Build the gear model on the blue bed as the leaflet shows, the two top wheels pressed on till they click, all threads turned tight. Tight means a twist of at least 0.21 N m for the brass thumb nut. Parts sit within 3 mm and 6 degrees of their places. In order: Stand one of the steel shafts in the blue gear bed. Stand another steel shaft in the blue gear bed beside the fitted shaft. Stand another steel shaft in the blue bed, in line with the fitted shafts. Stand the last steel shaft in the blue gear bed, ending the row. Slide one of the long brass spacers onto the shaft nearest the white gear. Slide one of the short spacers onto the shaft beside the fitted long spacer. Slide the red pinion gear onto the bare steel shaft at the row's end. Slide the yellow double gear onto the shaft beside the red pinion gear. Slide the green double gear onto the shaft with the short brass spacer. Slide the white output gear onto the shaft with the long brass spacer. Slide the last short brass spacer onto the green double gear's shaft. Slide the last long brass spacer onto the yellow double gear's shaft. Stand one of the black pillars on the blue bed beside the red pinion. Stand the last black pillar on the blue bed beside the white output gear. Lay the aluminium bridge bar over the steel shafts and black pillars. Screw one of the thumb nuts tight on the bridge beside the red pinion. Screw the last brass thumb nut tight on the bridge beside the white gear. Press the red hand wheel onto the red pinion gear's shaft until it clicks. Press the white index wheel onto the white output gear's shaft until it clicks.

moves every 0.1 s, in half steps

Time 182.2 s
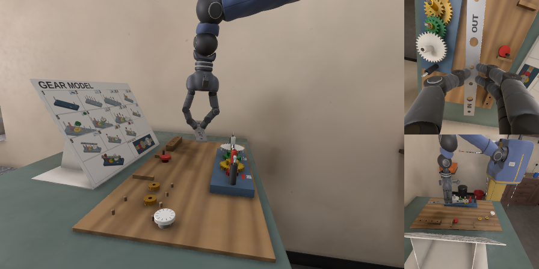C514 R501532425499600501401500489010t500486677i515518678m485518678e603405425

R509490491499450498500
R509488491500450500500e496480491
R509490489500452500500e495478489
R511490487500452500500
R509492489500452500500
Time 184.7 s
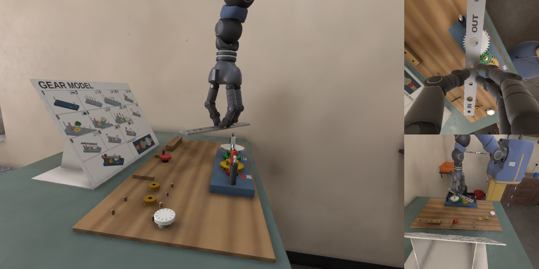C514 R518526406500600500574500433010t500486677i515518678m485518678e609375409

R516494481500452500500
R514496482499452498500
R514496485499452498500
R512498489500454500500e495488489
R509500491501460502500
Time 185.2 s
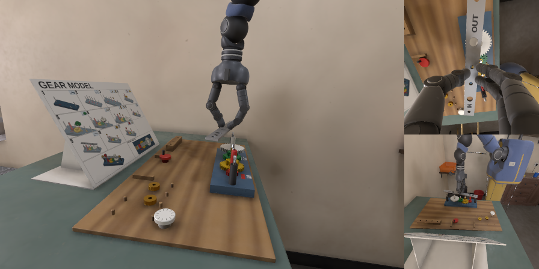C514 R521526403500600500596500472010t500486677i515518678m485518678e609371405

R509502491500468500500
R507510493500480500500
R505516494500490500500
R504514495
R502506496
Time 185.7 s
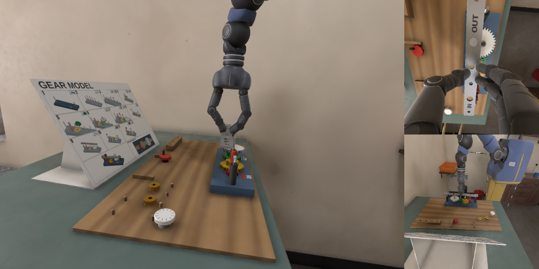C514 R522530401500600500599500489010t500486677i515518678m485518678e608371405

hold
hold
hold
R502498499
R502500499
R502500499
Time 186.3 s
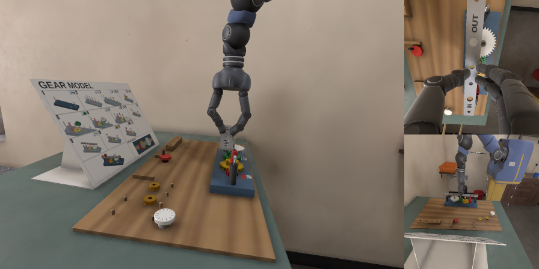C514 R522530401500600500599500489010t500486677i515518678m485518678e607372406

R503500498
hold
hold
hold
R503498498
R508498497
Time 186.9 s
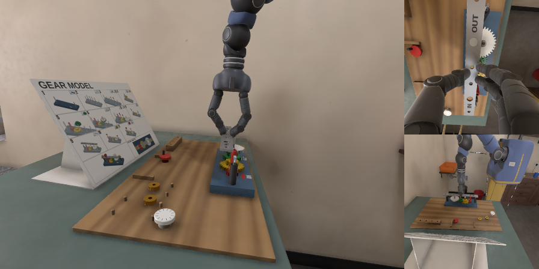C514 R523531401500600500599500489010t500486677i515518678m485518678e607372406

R510500497
R512500496
R512500496
R512498496
R512500496503500500500
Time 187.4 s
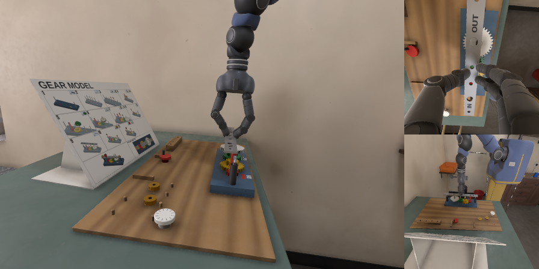C514 R525532401500600500599500489010t500486677i515518678m485518678e609373407

R512500496
R512500496
R512498496
R509500496
R508502497
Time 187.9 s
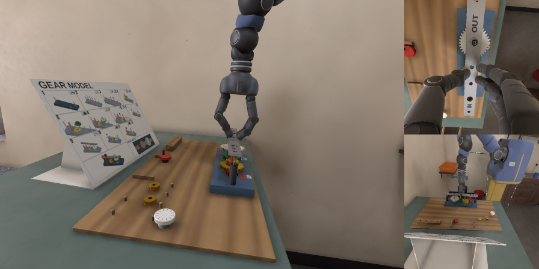C514 R528533401500600501599500489010t500486677i515518678m485518678e611373407

R505506497
R503506498
R503506498
R503506498
R502508496
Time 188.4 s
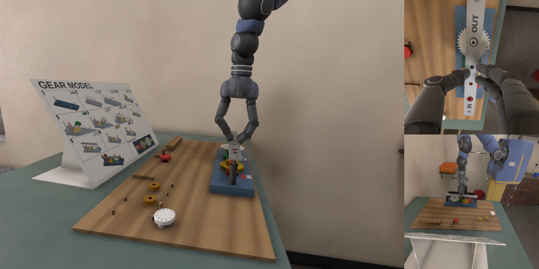C514 R528536400500600501599500489010t500486677i515518678m485518678e610374408

R500508497
R502506499
R502506499
R502506496
R500508497
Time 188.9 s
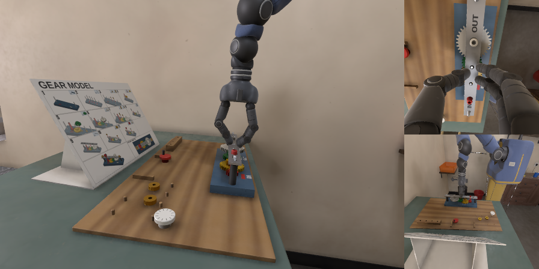C514 R528539400500600501599500489010t500486677i515518678m485518678e609376409

R502508499e488510504
R502506499
R502496499
hold
hold
hold
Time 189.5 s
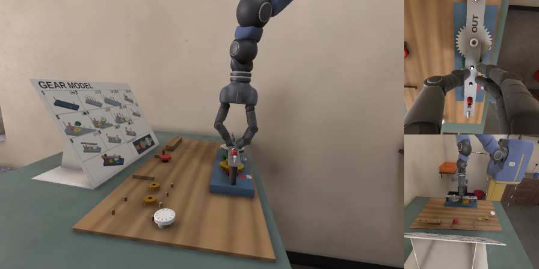C514 R528540401500600501599500489010t500486677i515518678m485518678e608377409

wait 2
R502498496
R502500496t500517492i500486495m500487495
Rt500511494i500490496m500490496
R502500499t500501498i500496499m500496499
Rt500494500i500501500m500501500
Rt500493500i500502500
Rt500492501m500502501
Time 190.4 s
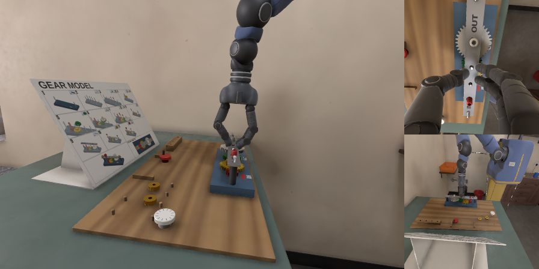C514 R528540401500600501599500489013t500483676i515518678m485518677e607377409

R500496497m500503501
R502484496t500498500i500502500
R498470494500502500500t500501500i500501500
R474468477500510500500m500501500
R444476459500516500500t500496500i500505500m500505500
